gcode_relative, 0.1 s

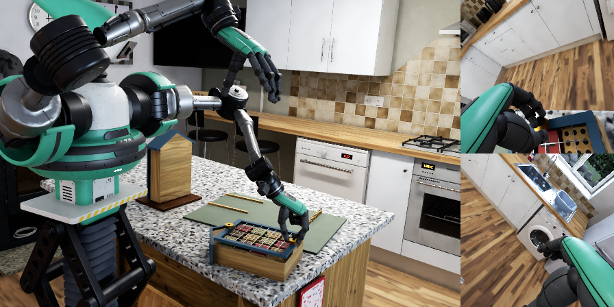R 427 6 527, 0 0 -100, 100 0 0, 96, tips 15 -12 123, 21 106 124, 4 106 125, -13 107 122, -28 104 102. L 458 292 102, 2 3 -100, -94 -34 -3, 11, tips 13 -31 125, 24 -63 126, 6 -52 121, -10 -40 66, -22 -39 60. Base. Camera 797 -815 608, -43 87 -23, 89 45 5

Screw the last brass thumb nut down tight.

T2 G91 G1 X0.1 Y-0.3 Z0.6 A0.0 B-0.1 C0.2 S21.0
T2 M100 (middle) 0.1 -3.3 -0.1
